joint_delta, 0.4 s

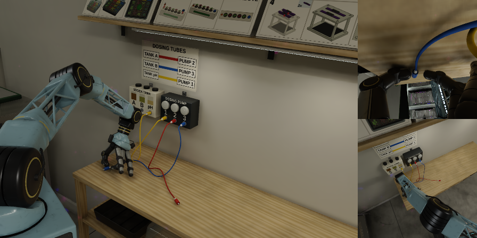R joints -55 76 -27 58 -143 -87 -73, 556 528 829, -53 -19 -83, 16 -98 12, 27, tips 0 -26 158, 30 124 157, 0 24 160, -30 124 157. Torso joints 585. Base. Camera -17 -726 1632, 57 73 -37, 80 -60 5

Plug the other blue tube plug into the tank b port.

R502504500492500497502489t500505500i500500500m500493500r500499501 B500500500
